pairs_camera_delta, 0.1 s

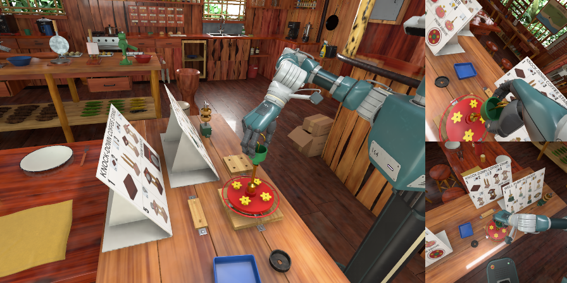R 131 24 655, -5 86 51, -78 29 -55, 46, tips 15 14 124, 24 75 126, 6 74 125, -10 43 56, -22 42 51. Base. Camera 593, 4 -85 -52

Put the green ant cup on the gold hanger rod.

position x=-1 y=+1 z=+1 rotation rx=-0.3 ry=+8.8 rz=+4.8 grip=-15 thumb thumb_x=+1 thumb_y=+19 thumb_z=-3 index index_x=-1 index_y=-8 index_z=-1 middle middle_x=+0 middle_y=-10 middle_z=-3 ring ring_x=+0 ring_y=+0 ring_z=+0 little little_x=+1 little_y=-1 little_z=+0 | base forward=+0 left=+0 turn_left=+0.0
